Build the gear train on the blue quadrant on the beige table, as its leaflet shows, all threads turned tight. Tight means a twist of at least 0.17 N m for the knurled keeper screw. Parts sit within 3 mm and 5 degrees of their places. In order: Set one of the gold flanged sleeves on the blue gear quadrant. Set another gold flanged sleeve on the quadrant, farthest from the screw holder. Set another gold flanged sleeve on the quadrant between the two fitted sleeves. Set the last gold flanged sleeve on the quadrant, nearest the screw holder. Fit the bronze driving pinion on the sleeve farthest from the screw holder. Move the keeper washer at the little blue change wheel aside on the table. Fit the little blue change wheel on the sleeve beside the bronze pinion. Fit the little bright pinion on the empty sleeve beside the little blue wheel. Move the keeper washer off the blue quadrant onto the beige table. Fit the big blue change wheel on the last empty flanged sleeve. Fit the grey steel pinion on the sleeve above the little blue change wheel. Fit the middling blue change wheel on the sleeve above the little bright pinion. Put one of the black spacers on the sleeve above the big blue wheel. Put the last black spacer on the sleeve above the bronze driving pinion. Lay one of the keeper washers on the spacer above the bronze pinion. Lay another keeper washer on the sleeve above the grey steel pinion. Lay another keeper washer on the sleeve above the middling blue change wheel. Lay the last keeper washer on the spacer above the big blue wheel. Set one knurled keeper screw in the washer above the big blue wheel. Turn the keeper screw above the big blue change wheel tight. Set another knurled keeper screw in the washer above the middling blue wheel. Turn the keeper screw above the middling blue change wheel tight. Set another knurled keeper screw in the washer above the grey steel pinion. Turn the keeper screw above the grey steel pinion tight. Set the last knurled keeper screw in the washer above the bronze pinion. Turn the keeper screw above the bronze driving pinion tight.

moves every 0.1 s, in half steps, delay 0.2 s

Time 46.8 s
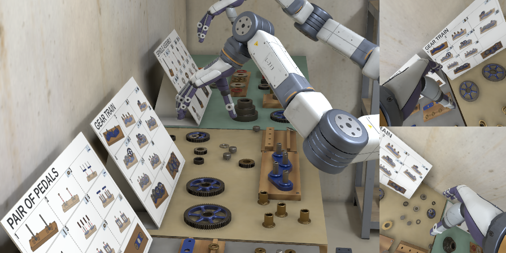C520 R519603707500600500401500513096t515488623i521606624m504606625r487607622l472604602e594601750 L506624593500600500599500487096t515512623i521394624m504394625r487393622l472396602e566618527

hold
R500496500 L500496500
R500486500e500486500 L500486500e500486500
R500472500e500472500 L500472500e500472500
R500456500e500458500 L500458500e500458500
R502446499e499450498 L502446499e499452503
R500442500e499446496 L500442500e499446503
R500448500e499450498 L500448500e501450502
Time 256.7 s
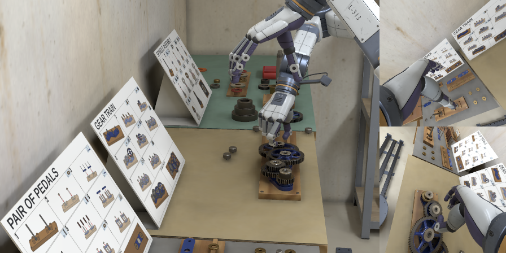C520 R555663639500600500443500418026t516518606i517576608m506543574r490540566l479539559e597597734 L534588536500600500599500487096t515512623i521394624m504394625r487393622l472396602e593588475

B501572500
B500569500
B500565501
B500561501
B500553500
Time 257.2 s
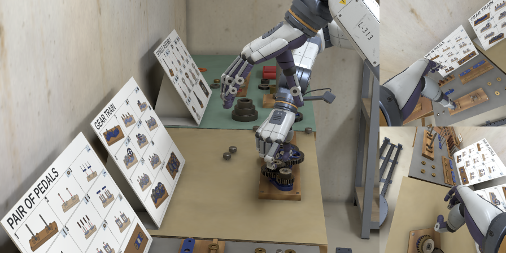C520 R550663601500600500443500418026t516518606i517576608m506543574r490540566l479539559e591597697 L528588498500600500599500487096t515512623i521394624m504394625r487393622l472396602e588588438

B500546500
B501538500
B501528501
B500518500
B499508500
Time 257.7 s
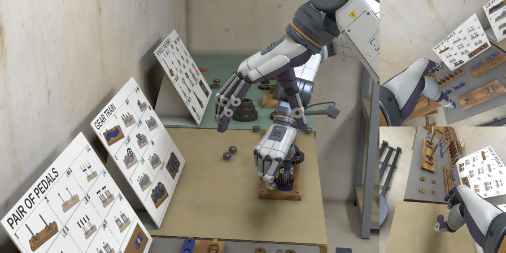C520 R546663574500600500443500418026t516518606i517576608m506543574r490540566l479539559e587596671 L525588472500600500599500487096t515512623i521394624m504394625r487393622l472396602e585588411

hold
hold
hold
hold
hold
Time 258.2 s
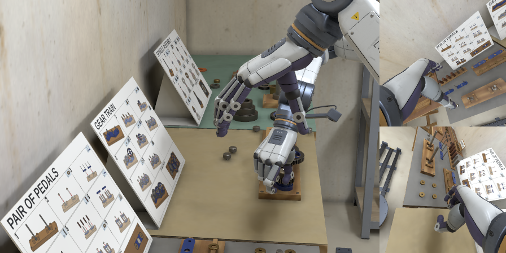C520 R546663570500600500443500418026t516518606i517576608m506543574r490540566l479539559e587596666 L525588468500600500599500487096t515512623i521394624m504394625r487393622l472396602e585588407

hold
hold
hold
hold
hold
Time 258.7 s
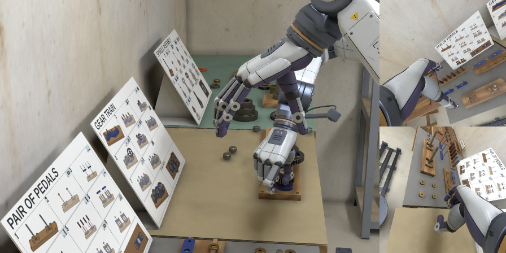C520 R546663570500600500443500417026t516518606i517576608m506543574r490540566l479539559e587597666 L525588467500600500599500487096t515512623i521394624m504394625r487393622l472396602e585588407

hold
Rt501499503i500502504m500500503
Rt503493512i501511514m499503520
Rt500483517i502522516m498524542
Rt498475512i504522510m499547543
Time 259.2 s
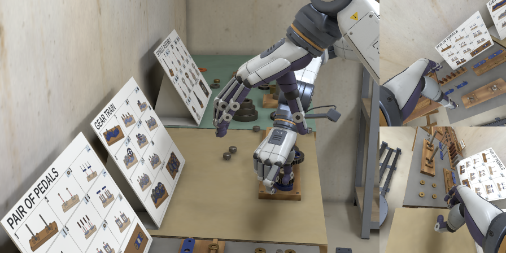C520 R546663570500600500443500417027t516518607i516577609m506543575r490540566l479539559e587597666 L525588467500600500599500487096t515512623i521394624m504394625r487393622l472396602e585588407

Rt498478504i506515502m501550527
Rt500488500i505507499m502539508
Rt499495499m501521501
hold
Rm500503500
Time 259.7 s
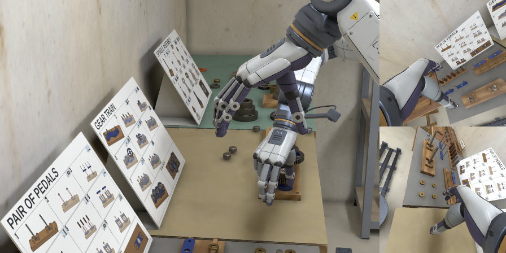C520 R546663570500600500443500417096t516489623i523605625m506597625r490540566l479539559e587597666 L525588467500600500599500487096t515512623i521394624m504394625r487393622l472396602e585588407

hold
hold
R501500502t500502501i500499501m500499500
R500500511500504500500t500517502i500484502m500488500
R501502525500510500500i500484501
R501502549500520500500t500512500m500488500
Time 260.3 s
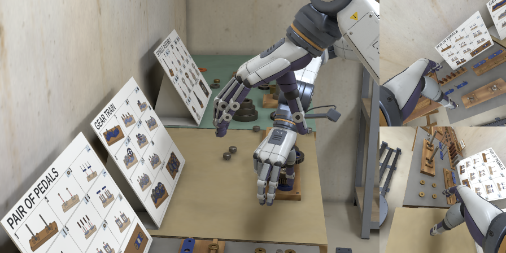C520 R546663570500600500443500418096t515489623i523605625m506606625r490540566l479539559e587597666 L525588467500600500599500487096t515512623i521394624m504394625r487393622l472396602e585588407

R501504572500528500500t500508499i500492499m500488500
R500504592500534500500t500512500i500488500m500488500
R501504600500538500500t500514500i500487500m500488500
R503504604500540500500t500512500i500488500m500488500
R503504606500542500500i500495500m500489500
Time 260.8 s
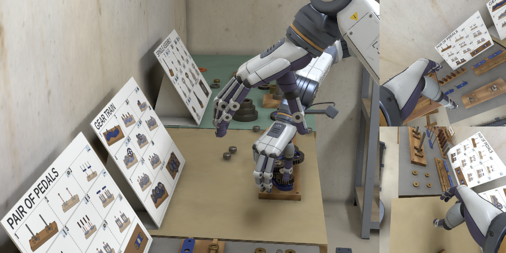C520 R546664586500600500428500431055t515512625i523581625m506584625r490540566l479539559e600598673 L525588468500600500599500487096t515512623i521394624m504394625r487393622l472396602e585588407

R501504606500540500500t500502500i500496500m500495500
R501504606502540499500t500499500i500499500m500499500
R501506604502540499500t500504499i500496499m500498499r500501499l500500499
R501506604502540499500t500500499i501500500m500499500r499500500l500500501
R501506604500540500500t500504499i500499500m500498499r500500499l500500499
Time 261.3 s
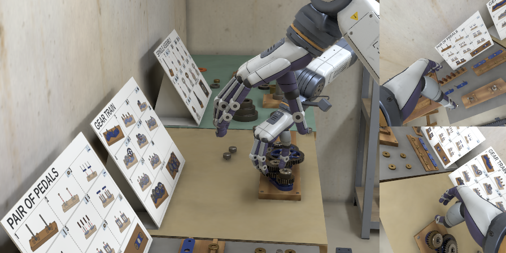C520 R547665612500600500409500460037t515521624i523572625m506573625r490540566l479539559e623598680 L525588468500600500599500487096t515512623i521394624m504394625r487393622l472396602e585588407

R501504606500542500500t500499500i500501500m500501500r500500501l500500501
R503504604500540500500t500504500i500499500m500498500r500500499l500500499
R501504604502540499500t500504500i500498500r500500497l500500498
R501504604502540499500
R501506604500542500500t500497500i500501500m500501500r500500502l500500501
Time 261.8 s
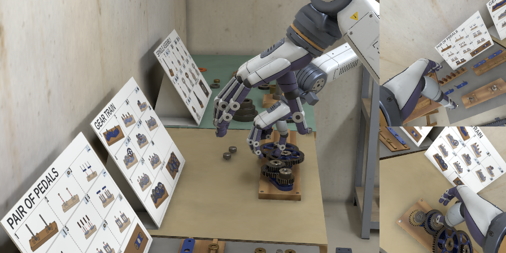C520 R547666637500600499400500493031t515525624i524571625m506571625r490540565l479539559e640597680 L525588468500600500599500487096t515512623i521394624m504394625r487393622l472396602e585588407

R503506604501540502500t500496501r500500502
R503504604501540502500t500496501r500500502e525504497
R501504604502540499500e516504496
R501504604502542499500e510506498 Le497502499
R501504604502540499500
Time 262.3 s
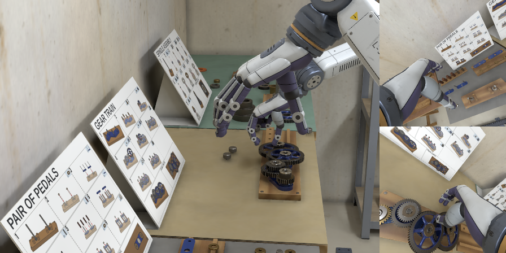C520 R548667663500600500404500527033t515523624i524571625m506571625r490540565l478539559e648596679 L525588467500600500599500487096t515512623i521394624m504394625r487393622l472396602e585588407

R501504604500540500500
R501506606500540500500
R501504604500540500500
R501504604502542499500
R501504604502542499500
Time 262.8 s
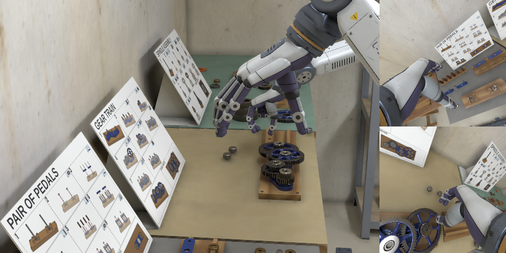C520 R549668689500600499419500558034t515522625i524571625m506571625r490540566l478539559e649596679 L525588468500600500599500487096t515512623i521394624m504394625r487393622l472396602e584588407

R501504604503540501500
R503506604501540502500
R503504604500540500500
R501504606502542499500
R501504604502540499500
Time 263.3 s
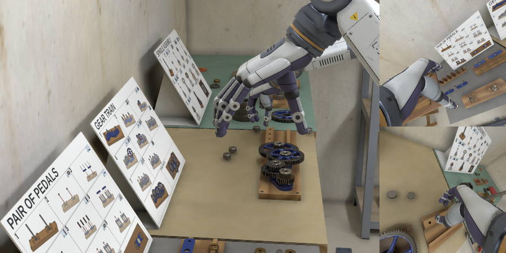C520 R549670714500600499443500582034t515522625i524571625m506571625r490540566l478539559e643597680 L525588467500600500599500487096t515512623i521394624m504394625r487393622l472396602e584588407

R500506603502540499500e439502502
R502508596502536499500e435502499
R501512587502534499500e430500496
R501520570502528499500e433508493
R499524554503522501500
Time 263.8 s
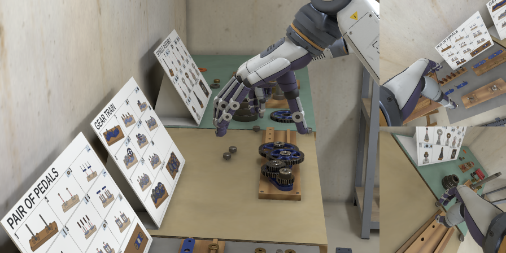C520 R550671739500600500473500596034t515522625i524571625m506571625r490540566l478539559e630597680 L525588468500600500599500487096t515512623i521394624m504394625r487393622l472396602e585588407

R501528532
R501524515500506500500
R500514504
R499506503
hold
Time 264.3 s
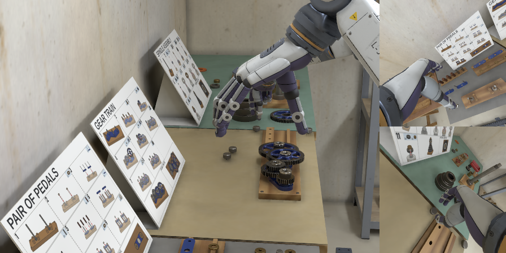C520 R550677749500600500486500599034t515522625i524571625m506571625r490540566l478539559e618600679 L525588468500600500599500487096t515512623i521394624m504394625r487393622l472396602e584588407

hold
hold
R499516498
R499530498
R497544499
R498544501
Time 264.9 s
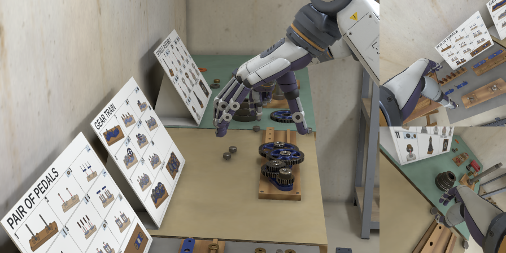C520 R550678749500600500486500599034t515522625i524571625m506571625r490540566l478539559e617601678 L525588468500600500599500487096t515512623i521394624m504394625r487393622l472396602e584588407

R500538500
R500526500
hold
R500504500
R500500500
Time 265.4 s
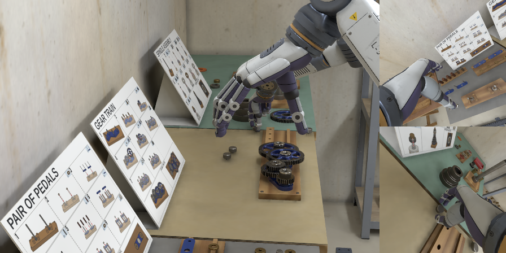C520 R550687749500600500486500599034t515522625i524571625m506571625r490540566l478539559e613605677 L525588468500600500599500487096t515512623i521394624m504394625r487393622l472396602e584588407

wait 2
Rt500513500i500489500m500489500
hold
Rt500503499i500495500m500495500
Rt500505498m500499499
Rt501513496i499497499m500497498r500500498l501500498
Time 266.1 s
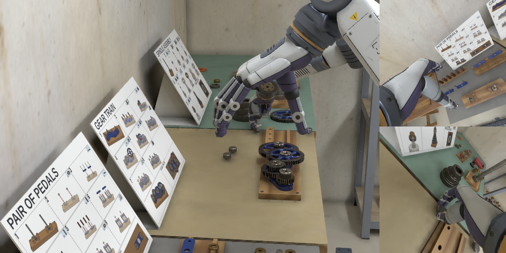C520 R550688749500600500486500599018t515530625i524563626m506564626r490540566l478539559e612605677 L525588468500600500599500487096t515512623i521394624m504394625r487393622l472396602e584588407

Rt502518495i499494498m500494497r500500497
R500492500t501515496m500493497r500500497l501500497
R500478500t501515495i499491497m500491496r500500497
R500464496500498500500r500500497l500500498
R503458486500496500500m500491497r500500497l500500498
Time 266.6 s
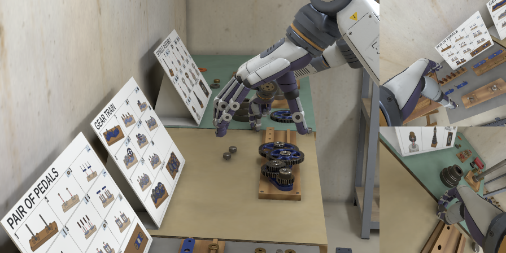C520 R550687749500600500486500599016t515532624i524564625m506564625r490540563l479539556e613605677 L525588468500600500599500487096t515512623i521394624m504394625r487393622l472396602e584588407

R507458463500490500500r500500497l500501498
R511460434500482500500
R515464409500476500500r500501498l500501498
R516468394500470500500
R515472387500468500500
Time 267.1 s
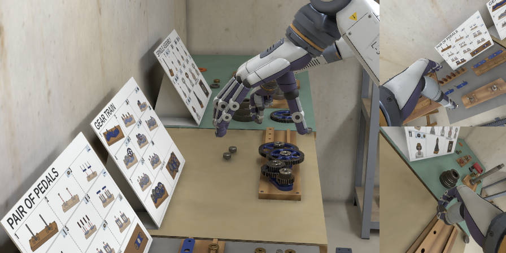C520 R551677740500600500478500597016t515532624i524563625m506564625r491540559l479540553e624600680 L525588468500600500599500487096t515512623i521394624m504394625r487393622l472396602e584588407

R515472386498468501500r499501499l500501499
R517474387498470501500
R517474387497468499500
R519476384497468499500r500501499
R517474385497468499500
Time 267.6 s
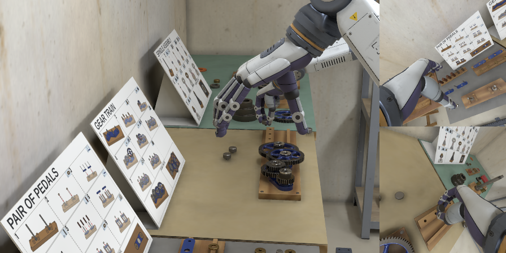C520 R555670713500600501454499589016t515532624i524563625m507564625r490541557l478542552e644597680 L525588468500600500599500487096t515512623i521394624m504394625r487393622l472396602e584588407

R516476389500470500500
R515478396500472500500e533502492 Le500498500
R512482412497476499500e527506492
R509484428497478499500
R508488448497484499500
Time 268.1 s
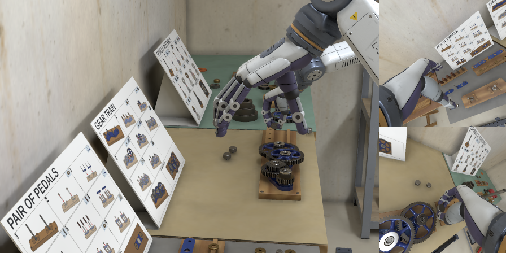C520 R558664686500600501433499574016t515532624i524563625m507564625r490542556l478542551e655596678 L525588467500600500599500487096t515512623i521394624m504394625r487393622l472396602e584588407

R506492464500490500500
R502498482
R500502494500498500500
R500506500
R499506503
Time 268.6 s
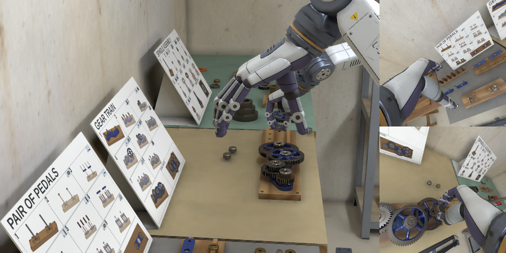C520 R560662676500600501426499567016t515532624i524563625m507564625r490542556l478542551e658596677 L525588467500600500599500487096t515512623i521394624m504394625r487393622l472396602e584588407

hold
R501502502
hold
hold
Rt502515495m499491496r500501499
R500502500
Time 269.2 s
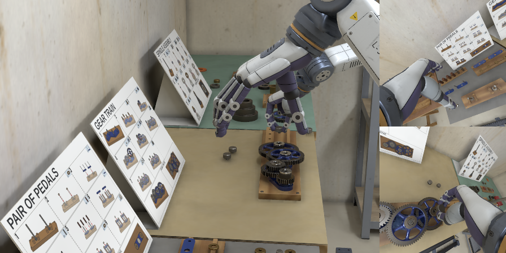C520 R560663676500600500426500567016t515532624i524563625m507564625r490542556l478542551e658596677 L525588468500600500599500487096t515512623i521394624m504394625r487393622l472396602e584588407

R500512500
R500524500
R502534499
R500536500
R502532499
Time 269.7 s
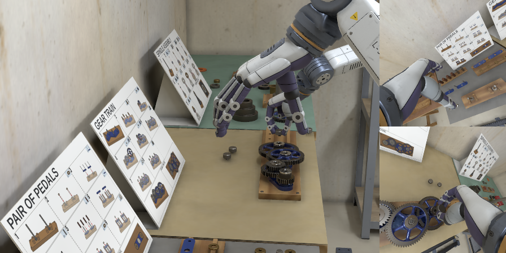C520 R560666676500600500426500567016t516532624i524563625m506564625r490543556l478542551e658596677 L525588467500600500599500487096t515512623i521394624m504394625r487393622l472396602e584588407

R500520500
R500510500
hold
hold
hold
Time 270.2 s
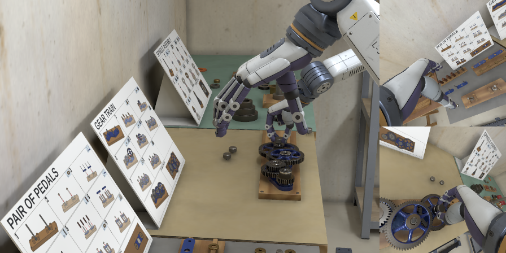C520 R560671676500600500426499567016t516532624i524563625m506563624r490543556l478542551e656596678 L525588467500600500599500487096t515512623i521394624m504394625r487393622l472396602e584588407

R500502500499544498500
R500500500497588499500
R499500498500616500500
R499500498500620500500
R500500500502622499500
R502500499501614497500
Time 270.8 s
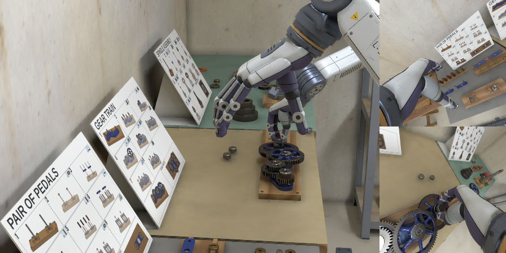C520 R560671676500600499463501593016t516532624i525563625m506563624r490543556l478542551e644597680 L525588467500600500599500487096t515512623i521394624m504394625r487393622l472396602e584588407

R502500499501574497500e428500495
R502500499499534498500t500513497i498493498m500494498
Rt500511497i498494498
Rt500510497m500495498
Rt500512496m500494498
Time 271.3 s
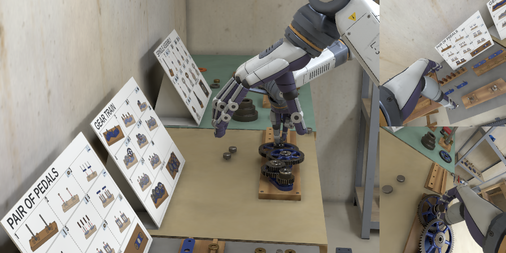C520 R559671676500600500536500593016t516532624i524563625m506563624r490543556l478542551e624597680 L524588468500600500599500487096t515512623i521394624m504394625r487393622l472396602e584588407

R502500499500498500500t500506498i499497499m500497499
R502500499500496500500t500500501i501500500m500499500
R502500499500472500500t500498500i500502500m500502500
R502500499500432500500t500496500i500504500m500504500
R502500499500398500500i500504500m500504500
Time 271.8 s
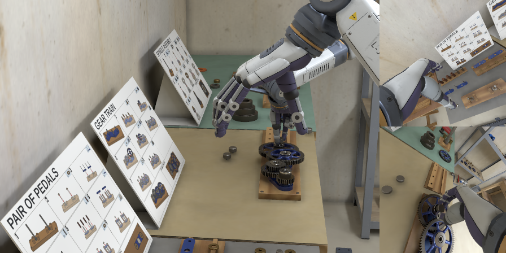C520 R559671676500600500535500594018t516531624i524564625m506563625r490543556l478542551e624597680 L525588468500600500599500487096t515512623i521394624m504394625r487393622l472396602e584588407

R500498500500382500500i500502500m500503500
R500496500500378500500t500497500m500501500r500500503l500499501
R498496501501376502500t499498500i499500500r500499503l501498505e620496483
R498494501499386503500m500501500r500498507l500499504
R500496500499398503500r500499503l500499503
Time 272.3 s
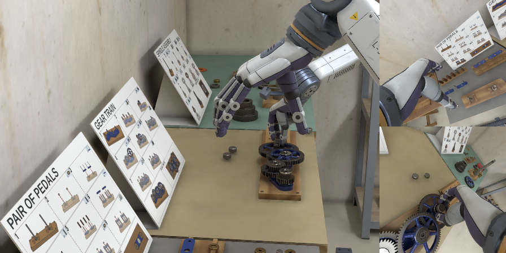C520 R560671676501600500459501591026t516526624i525568625m506568625r490543556l478541552e644597680 L525588468500600500599500487096t515512623i521394624m504394625r487393622l472396602e585588407

R500496500499410503500r500500502l500500502
R501498502499418503500m501500500r500500502
R497498503499428503500i500501500l500500502
R499498503501434502500r500500502
R498500501501436502500r500500502l500500502e493500503
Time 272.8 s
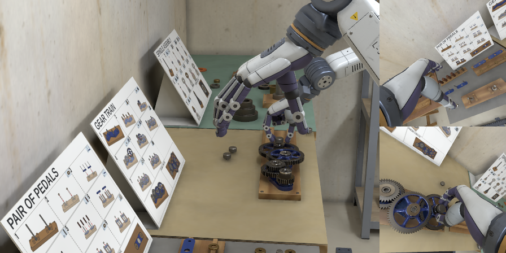C520 R560671676501600500405501530028t515525624i524568625m506569625r490541562l478540557e660594676 L525588467500600500599500487096t515512623i521394624m504394625r487393622l472396602e584588407

R498500501500432500500l501500501
R498500501500430500500r500500502
R500500500500428500500r500499501l501499501
R499500498498420501500
R499500498498404501500
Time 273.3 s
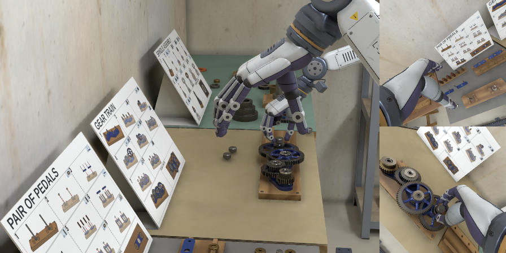C520 R560671676501600501403501475029t515525624i524569625m507569625r490541565l479540559e658594677 L525588468500600500599500487096t515512623i521394624m504394625r487393622l472396602e584588407

R499500498498390501500
R498500501500382500500
R498502501500378500500
R500502500500376500500
R502502499500378500500e393502493 Le500502500
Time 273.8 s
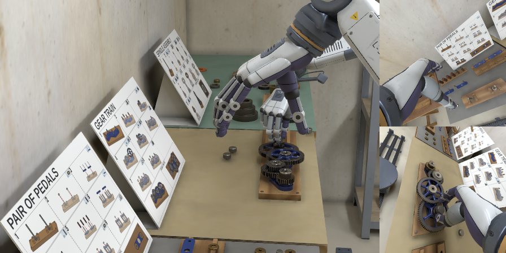C520 R560671676500600500452500412029t515525624i524569625m507569625r490540566l479539560e642597680 L525588468500600500599500487096t515512623i521394624m504394625r487393622l472396602e584588407

R500502500502378499500
R500500500502378499500
R500502500501378497500
R501502502502378499500e444494487
R501502502504378499500
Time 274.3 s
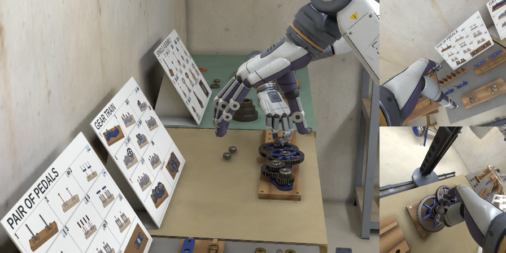C520 R560671676499600499550500413029t515525624i524569625m507569625r490540566l479539560e618598679 L525588468500600500599500487096t515512623i521394624m504394625r487393622l472396602e584588407

R501500502504400499500
R500500500502442499500
hold
hold
hold
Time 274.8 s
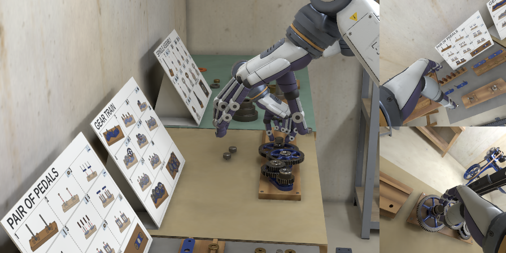C520 R560671676500600500598500482029t515525624i524569625m507569625r490540566l479539560e609597677 L525588467500600500599500487096t515512623i521394624m504394625r487393622l472396602e584588407

Rt500505500i500497500m500496500
Ri500490500m500491500
Rt500505500m500496500
R500500500t500499500i500496500m500495500
Rt500503499i499500500m500499500
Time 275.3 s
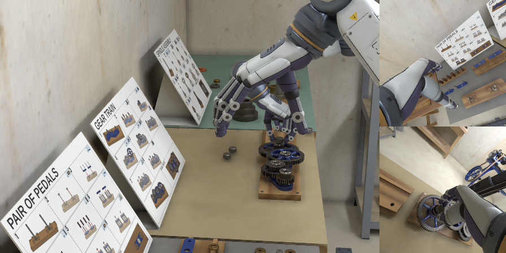C520 R560671676500600500598500483022t515528625i524565625m507565625r490540566l479539560e609597677 L525588467500600500599500487096t515512623i521394624m504394625r487393622l472396602e584588407

Rt500508498i499498499m499498499r500500499l500501498
Rt501513496i499496498m499497498r500500497l500500497
Rt501509498i500497499l501500497
R500500500500504500500t501507498m500498499r500500497l501500497
R502500499500540500500r500500497
R502500499500584500500i499496499r500500497l500500498
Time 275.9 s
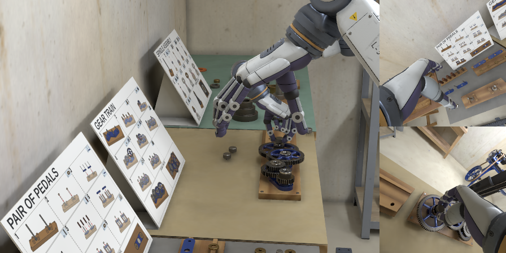C520 R559671676500600500598500482017t515530624i524563625m506562625r490540563l479539557e609597677 L525588468500600500599500487096t515512623i521394624m504394625r487393622l472396602e584588407

R503500501500614500500r500500497l500500498e531502510
R503500501500620500500t501509498r500500497l500500498 Le504496499
R502500499500622500500t502510498i499496499m500497500l500501498
R502500499498622501500t502511497m500497499r499501498
R504500499498624501500i499495499l500501499
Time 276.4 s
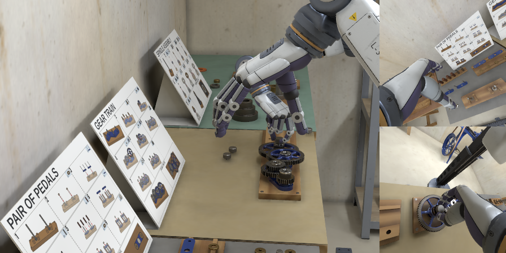C520 R559671676500600501567500426017t514529624i524562625m506562624r491540559l479539553e614597678 L525588468500600500599500487096t515512623i521394624m504394625r487393622l472396602e584588407

R504498499500620500500r500501499l500501499
R503498497500622500500t504511497r500501499
R501498497501622502500
R503498497501622502500e613494488
R503498497501620502500r500502499l500501499
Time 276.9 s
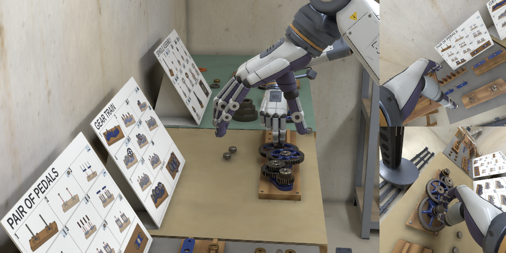C520 R559671677501600501472501404017t513529624i523562625m506561624r490541557l478541552e636597680 L525588468500600500599500487096t515512623i521394624m504394625r487393622l472396602e585588407

R503498497499604503500
R503496497499584503500e549474488
R501498497501572502500
R500498496500566500500
R500498496501564502500
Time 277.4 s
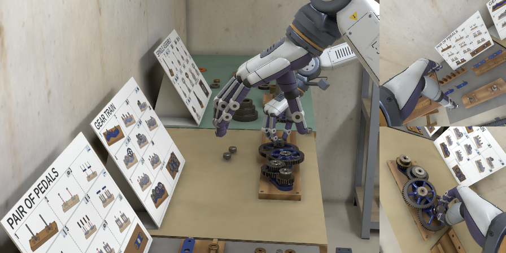C520 R560671677501600500407501463017t513530624i523563626m506562625r490543556l478542551e656594678 L525588468500600500599500487096t515512623i521394624m504394625r487393622l472396602e584588407

R500498496500564500500
R500498496500562500500
R500498496500566500500t504509498i499493497m500495498
R500498496503574501500
R499498496503580501500
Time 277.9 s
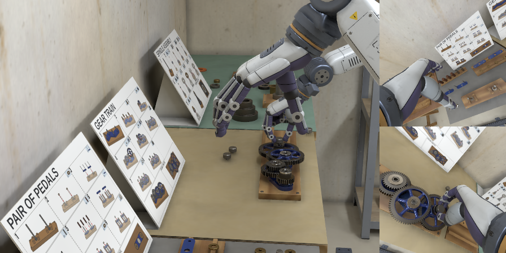C520 R560671677501600499401501516017t514530624i524563626m506563625r490543556l478542551e659590677 L525588468500600500599500487096t515512623i521394624m504394625r487393622l472396602e585588406

R499498496503592501500
R499498496500604500500
R499498496500616500500
R497500497500622500500
R497500497502622499500
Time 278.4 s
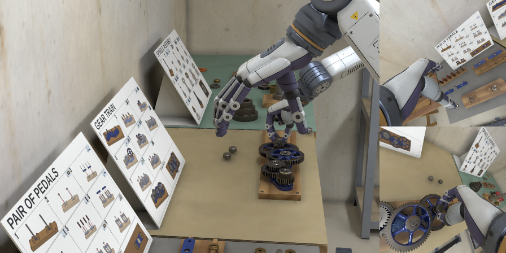C520 R560671677500600499436501577017t515531624i524563625m506562625r490543556l478542551e651593679 L525588468500600500599500487096t515512623i521394624m504394625r487393622l472396602e585588406

R499500498502624499500
R499498498501598497500
R497498499501554497500
hold
hold
